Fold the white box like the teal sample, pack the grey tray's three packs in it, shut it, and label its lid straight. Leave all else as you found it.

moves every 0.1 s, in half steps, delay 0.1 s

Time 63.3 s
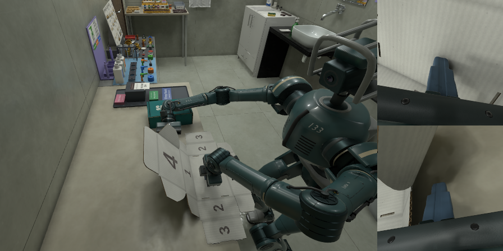C540 R485669404509541409400500490000e549646483 L525678377492593536513536408000e572605301

R512506532519478517500
R517510540525468522500
R523516538529462528500
R525524533528462530500
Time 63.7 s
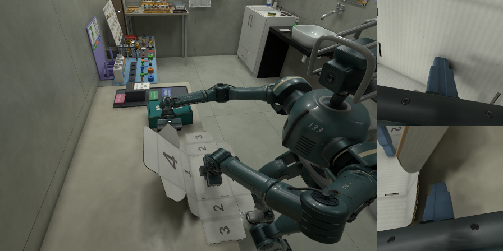C540 R489671412520559422406487467000e548641483 L525678377491593536513537408000e573605301

R523528527525466528500
R524522521519472526500
R535504515511484520500
R545486511504500515500
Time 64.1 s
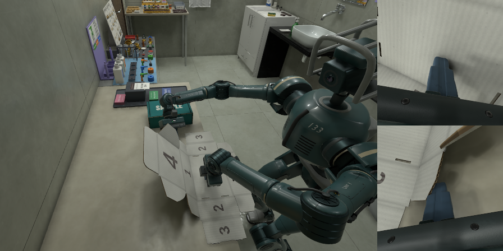C540 R494674416522572434418477448000e549638488 L525678377491593537513537408000e573605301

R558482501501512513500
R563478486497520516500
R558476462495522517500
R546478444495522515500
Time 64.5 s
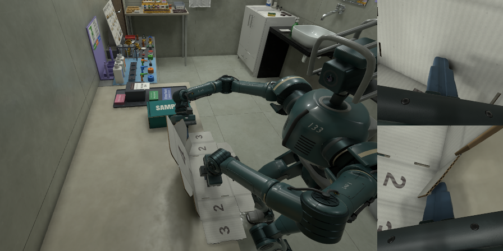C540 R507669414503574433416465458000e558638503 L525678377491593537513537408000e573605301

R528490429498520514500
R509504423498516514500
R490518428498514514500
R475526441501514513500
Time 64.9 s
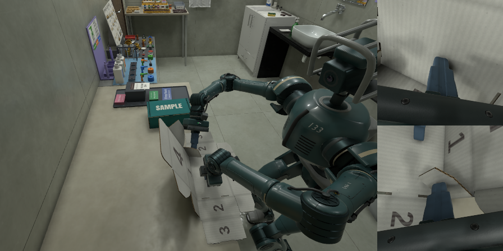C540 R509669399486572433416455470000e556638500 L525678377491593537513537408000e573605301

R479520467
R492508492
R510490526500494496500
R525476552498488488500e522484536
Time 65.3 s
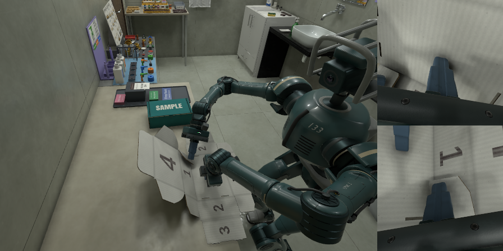C540 R508671395482572433416453472000e555638498 L525678377491593537513538408000e573605301

R521478572498484484500e529484543
R518486580496482483500
R534492567489488486500
R555494548482496490500
